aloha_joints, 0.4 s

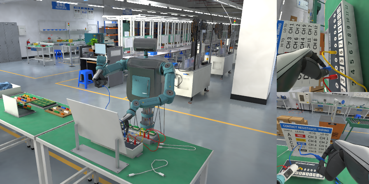R joints 84 5 -45 65 47 -89 73, 625 4 408, -5 55 -83, 93 -27 -23, 1, tips 18 35 106, 19 56 108, 7 45 62. L joints 56 28 -63 73 17 -49 6, 654 227 118, 36 45 -82, -81 59 -3, 0, tips 16 -38 124, 16 -59 125, 7 -45 63. Torso joints 380. Base. Camera 1742 1089 832, -79 -54 -28, -57 82 1
[0.974, 0.491, -1.093, 1.269, 0.305, -0.857, 0.106, 0.00, 0.016, -0.038, 0.124, 0.016, -0.059, 0.125, 0.007, -0.045, 0.063, 1.475, 0.080, -0.790, 1.133, 0.820, -1.546, 1.281, 0.01, 0.018, 0.035, 0.106, 0.019, 0.056, 0.108, 0.007, 0.045, 0.062, 0.380, 0.000, 0.000, 0.000]

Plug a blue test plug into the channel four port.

[0.975, 0.490, -1.093, 1.267, 0.306, -0.859, 0.105, 0.00, 0.019, -0.062, 0.114, 0.020, -0.036, 0.115, 0.007, -0.045, 0.063, 1.464, 0.080, -0.760, 1.096, 0.865, -1.559, 1.270, 0.00, 0.018, 0.051, 0.097, 0.023, 0.038, 0.093, 0.007, 0.045, 0.062, 0.380, 0.000, 0.000, 0.000]
